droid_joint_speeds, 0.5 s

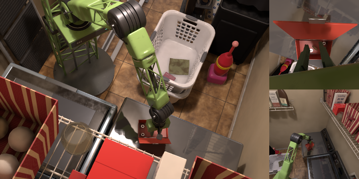R joints -1 42 101 -13 30 28, 898 -11 93, 12 -11 -99, -29 -95 7, 29. Torso joints 747. Base. Camera 1232 -455 1801, -32 26 -91, 54 84 5

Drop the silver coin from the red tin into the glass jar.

[0.03, 0.02, -0.03, 0.35, 0.18, -0.48, 0.68, 0.000, 0.000, 0.000, 0.000]
